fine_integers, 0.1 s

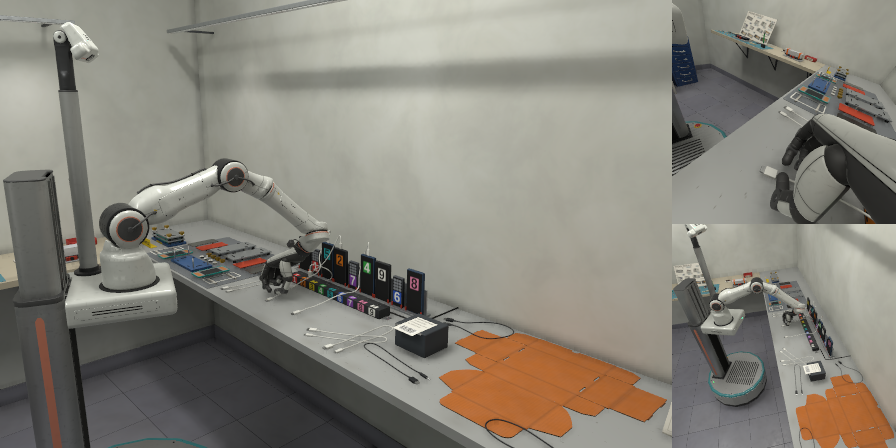R 551 232 799, -28 -17 -95, -52 86 -1, 4, tips 24 48 154, 26 85 157, 9 61 105, -14 57 94, -30 55 85. Base. Camera 106 -1652 1538, 34 91 -24, 94 -35 -1
55127,23176,79869,7521,-27176,1365,377,2416,4835,15450,2560,8541,15670,906,6144,10532,-1394,5739,9358,-3012,5523,8475,0,0,0

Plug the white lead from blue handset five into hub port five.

55175,23181,79511,7663,-27194,1309,379,2441,4826,15429,2555,8515,15656,877,6180,10511,-1400,5760,9353,-3024,5553,8437,2,-5,2
